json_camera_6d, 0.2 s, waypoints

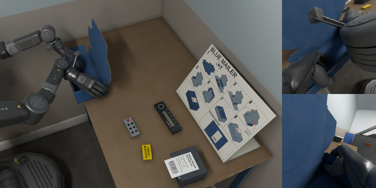R -186 -24 1343, 62 44 65, 61 24 -75, 7, tips 17 36 124, 20 61 125, 4 55 124, -13 54 121, -27 55 109. L -369 -117 1441, -13 84 53, -98 -3 -18, 54, tips 16 -12 125, 21 -80 125, 4 -82 125, -11 -80 120, -27 -78 110. Base. Camera 1941, 0 -62 -78
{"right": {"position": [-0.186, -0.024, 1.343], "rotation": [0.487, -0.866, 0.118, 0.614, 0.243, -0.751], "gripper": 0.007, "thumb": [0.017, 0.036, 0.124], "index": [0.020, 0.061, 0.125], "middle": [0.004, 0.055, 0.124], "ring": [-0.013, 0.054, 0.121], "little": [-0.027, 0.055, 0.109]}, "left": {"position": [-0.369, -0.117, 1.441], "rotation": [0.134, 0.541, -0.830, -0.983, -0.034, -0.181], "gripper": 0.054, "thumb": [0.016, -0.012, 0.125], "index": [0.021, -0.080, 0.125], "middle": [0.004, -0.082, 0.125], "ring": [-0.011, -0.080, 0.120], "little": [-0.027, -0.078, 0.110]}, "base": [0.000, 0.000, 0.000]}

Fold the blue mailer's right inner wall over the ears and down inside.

{"right": {"position": [-0.185, -0.018, 1.351], "rotation": [0.482, -0.868, 0.123, 0.615, 0.235, -0.753], "gripper": 0.000, "thumb": [0.016, 0.044, 0.121], "index": [0.020, 0.055, 0.123], "middle": [0.004, 0.055, 0.124], "ring": [-0.013, 0.054, 0.121], "little": [-0.027, 0.055, 0.109]}, "left": {"position": [-0.377, -0.104, 1.452], "rotation": [0.144, 0.532, -0.835, -0.974, -0.074, -0.215], "gripper": 0.053, "thumb": [0.015, -0.013, 0.125], "index": [0.021, -0.081, 0.125], "middle": [0.004, -0.082, 0.126], "ring": [-0.012, -0.076, 0.121], "little": [-0.027, -0.078, 0.110]}, "base": [0.000, 0.000, 0.000]}
